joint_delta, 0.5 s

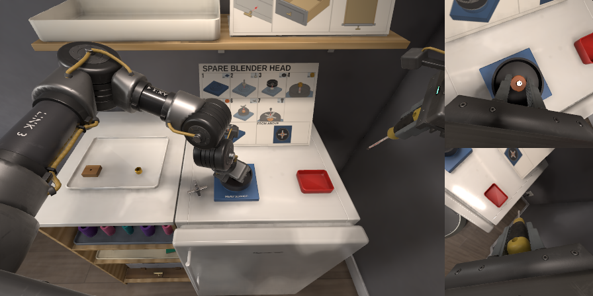R joints 142 38 -124 121 -66 9 -83, 526 -285 311, 42 -3 -91, 86 -31 41, 33. L joints 94 16 -108 115 -64 -32 -19, 522 56 64, 45 -20 -87, -41 -91 0, 31. Torso joints 741. Base. Head 12 46. Camera 129 16 587, 67 14 -73, 21 -98 0

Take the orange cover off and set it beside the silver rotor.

R499501500502501497501467 L527499505512490523520469 T502 B500500500 E499500
